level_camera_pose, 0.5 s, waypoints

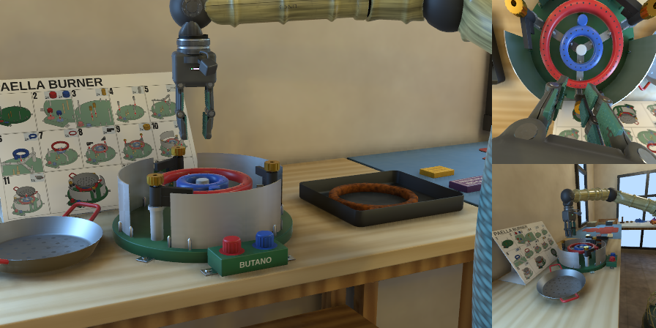R -99 244 1300, 0 100 0, -99 0 -17, 33. Base. Camera 406, 0 24 97, 100 0 0
R475561575500600500401500483033 B500500500

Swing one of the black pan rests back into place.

R461564576500600500414500551033
